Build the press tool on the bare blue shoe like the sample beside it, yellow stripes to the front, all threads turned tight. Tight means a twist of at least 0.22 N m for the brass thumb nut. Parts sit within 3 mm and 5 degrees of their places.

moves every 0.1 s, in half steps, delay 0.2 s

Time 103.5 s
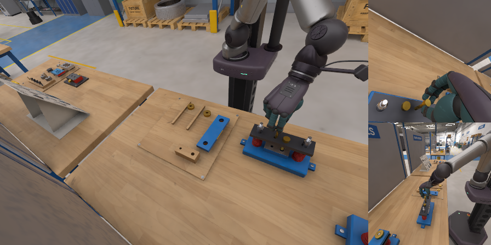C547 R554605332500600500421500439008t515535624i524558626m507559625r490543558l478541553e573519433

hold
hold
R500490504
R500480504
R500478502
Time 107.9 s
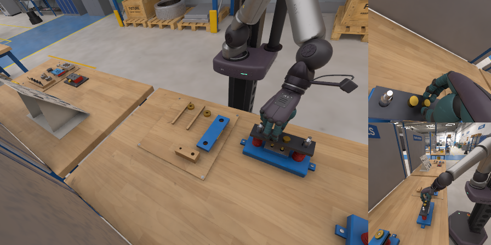C547 R554616333500600493421496439022t515529624i524566626m506566625r490542558l478541552e576521432

Rt500497500i500504500r500500502
R500494502t500509502r500500502l501499503
R495476505500504500500r500500502l500500502
R487458510500512500500t500506501
R458446527502532500500r500499501l500500501
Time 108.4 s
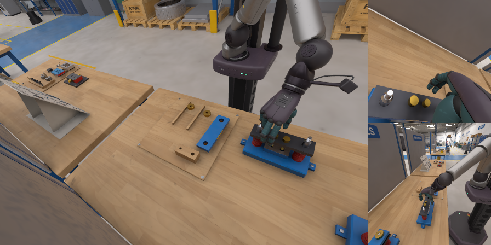C547 R554617333500600493421496439075t515498623i523587625m506587625r490542563l479539557e576521432

R430446542502554500500r500499501
R407452553504572500500
R396456558504582500500r500499501
R390464559504586498500
R390470561504586498500
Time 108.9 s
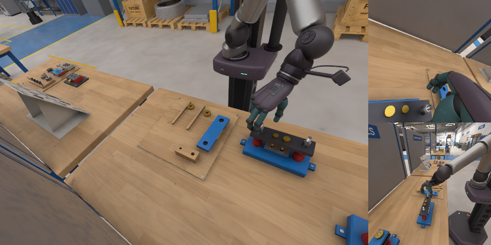C547 R544607338498600495407496462066t515506624i523587625m506587625r490541565l479539559e575519435

R390488561504586498500
R392506560504584498500
R403540555504576498500
R416570546502564498500
R439598535502548498500
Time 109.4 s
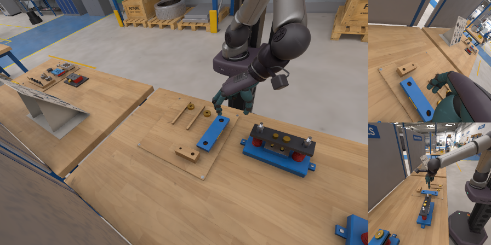C547 R521602351497600499403498525066t515506624i523587625m506587625r490540566l479539559e573522428

R459608525500532500500
R476602515500518500500
R489582511
R495550505
R500522502500500500500
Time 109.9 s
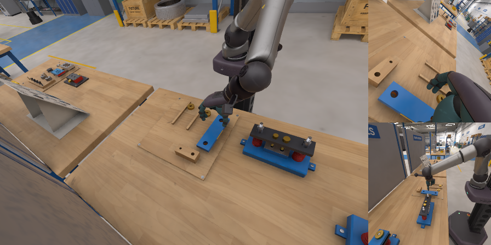C547 R508622358498600501418498557066t515506624i523587625m506587625r490540566l479539559e570531414

hold
hold
hold
R498514504
R498530504
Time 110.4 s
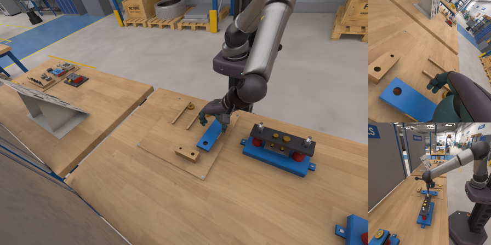C547 R507628358498600501418498558066t515506624i523587625m506587625r490540566l479539559e570534411

R498542504
R500542502
R500534502
R500526504
R500514504
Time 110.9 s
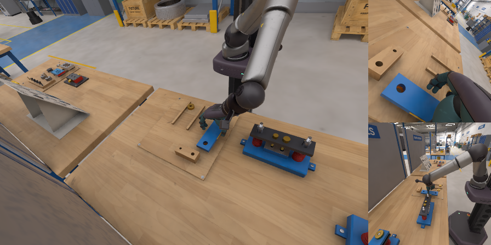C547 R507635358498600501418498558066t515506624i523587625m506587625r490540566l479539559e570537409

hold
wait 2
Rt500505500i500494500m501495500
hold
Rt500505500i500495500m500495500
Rt500505500i500495500m500495500
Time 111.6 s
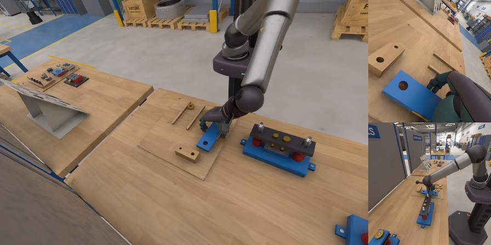C547 R507638358498600501418498558064t515507624i523586625m506586625r490540566l479539559e571538408

Ri500495500m500495500
Rt500504500i500495500m500495500
Rt500505500i500498500m500498500
Rt501519497i499492499m500492498r500500498l500501498
Rt502532492i499485497m499486496r500500497l501500497
Rt503536491i499482497m499484496r500500497l501501497
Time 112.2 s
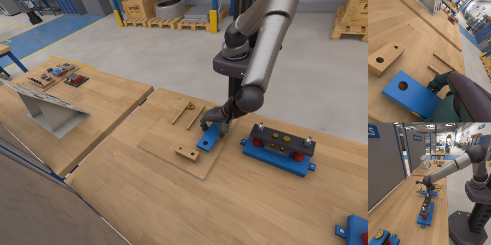C547 R507638358498600501418498558051t515513624i524579625m506579625r490540566l479539559e571538408

R500494502t503536490i499480496m499481495r500500497l501501497
R500484504i498480496r500500497
R504470500500496500500r500500497l500500498
R515450496500488500500r500500497l500500498
R526434487498476500500
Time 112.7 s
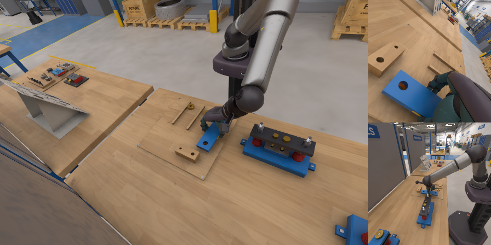C547 R507638358499600501418498558048t516515624i524578625m506578625r490540561l479540555e571538408

R538422482498464500500t502537489r500501498l500501498
R545422477500458500500
R549428478500454500500
R549436476500454500500r500501498l500501499
R551438476500454500500
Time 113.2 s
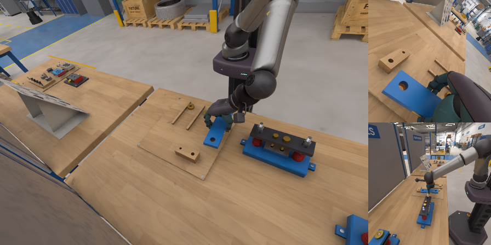C547 R513626355499600501409498542048t515515624i523578625m506578625r490541558l478541552e573531416

R551438476498454500500
R551440476498454500500r499502499
R549442478498454500500
R549442476500454500500
R549442476500454500500
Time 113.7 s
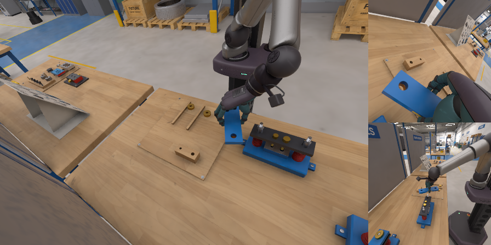C547 R524614349498600500400498508048t515515624i523578625m506578625r490542556l478542551e574523427

R549442476500454500500
R549440476498454500500
R549440478498452500500
R551442478498452500500
R551444478500454500500
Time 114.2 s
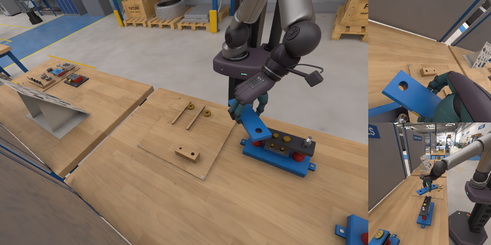C547 R535603343498600500403498474048t515515624i523578625m506578625r490543556l478542551e572518435

R551448476500454500500
R549452476500454500500
R549462476498454500500
R549470478498454500500
R549492478498454498500
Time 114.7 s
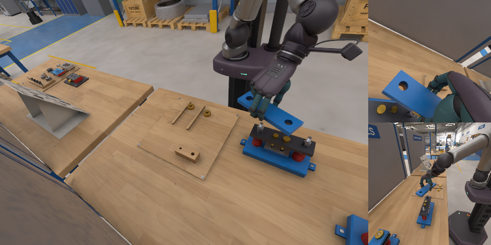C547 R546593338498600499418498442048t515515624i523578625m506578625r490543556l478542551e569514441

R549518478500456498500
R540546483500464498500
R526562489500476500500
R512552497498488500500
R502530502
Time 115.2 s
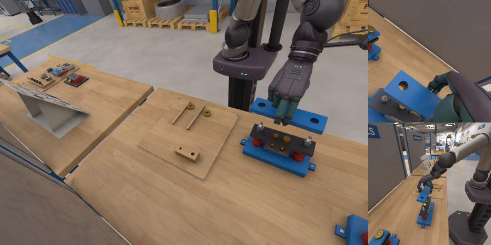C547 R556595332499600499442499419048t515515624i523578625m506578625r490543556l478542551e566514441

R500504502498498500500
hold
hold
R500492504
R500498504
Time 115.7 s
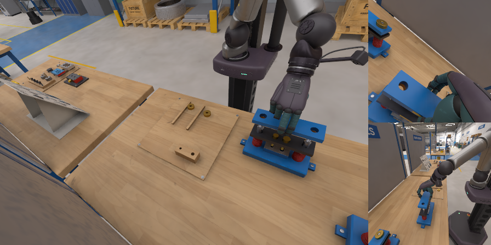C547 R558603331499600498447498415048t515515624i523578625m506578625r490543556l478542551e568515438

R500510502500500502500
R500522502
R500528502
R500528502
R500524504
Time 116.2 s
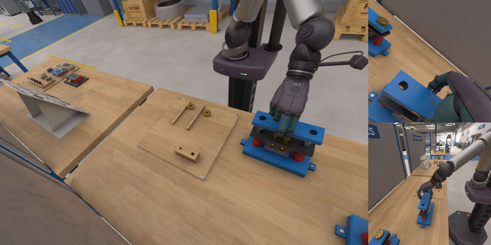C547 R558606331498600499447498416048t515515624i523578625m506578625r490543556l478542551e568516437

R500524504
R500522504
R500516502
R500506502
R500498504
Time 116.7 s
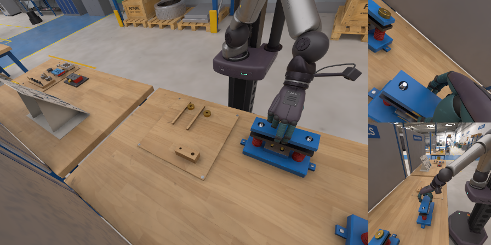C547 R558613331498600498447498415048t515515624i523578625m506578625r490543556l478542551e570518434

hold
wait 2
R500498504t501528494i499486498m500486496
Rt500510499i500495500m500495499
Rt500499500i500501500m500501500
Rt500497500i500503500m500503500
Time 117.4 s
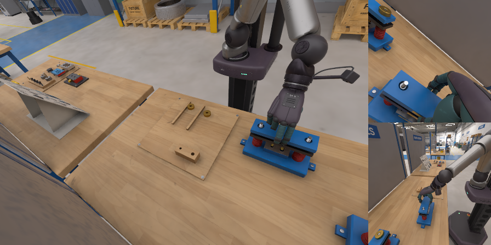C547 R558615331498600498447497416048t515515624i523578626m506578626r490543556l478542551e571518434

Rt500496500i500505500m500505500
Rt500490499i500510499m500510499r500498504l501498503
Rt500493500i500506500m500506500l500499503
Rt500497500i500502500r500498506l500498505
R500496502t500501500
